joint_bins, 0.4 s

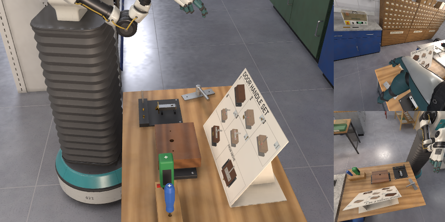R joints 46 -11 108 -14 -108 36, 567 -167 370, 26 36 -90, 85 -53 3, 96, tips 15 -12 123, 24 105 124, 6 106 125, -10 40 66, -21 39 60. Torso joints 448. Base. Camera 671 -1725 1010, -11 79 -60, 99 13 -1

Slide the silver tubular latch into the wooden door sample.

109 146 130 129 134 153 255 128 128 128 128 128 128 128 128 128 128 128 128 128 128 128 128 128 128 128
